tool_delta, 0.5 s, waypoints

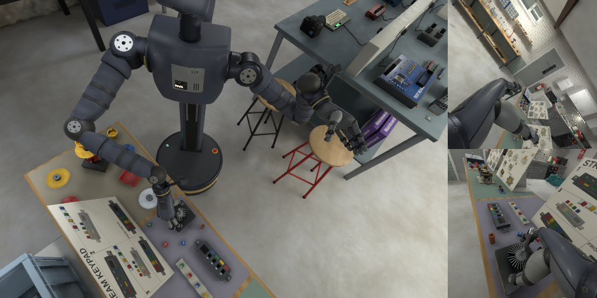R -52 963 184, 41 91 -2, -4 0 -100, 76, tips 16 1 124, 24 92 126, 6 92 125, -10 40 61, -22 40 54. L 417 478 300, -14 3 -99, -98 -14 13, 96, tips 15 12 123, 21 -106 124, 4 -106 125, -13 -107 122, -28 -104 102. Base. Camera 1847, 13 87 47, 99 -14 0

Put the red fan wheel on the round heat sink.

R474485445500497502476t499513500i499490500m500488500r500500505l501499505 L500500500 B500500500
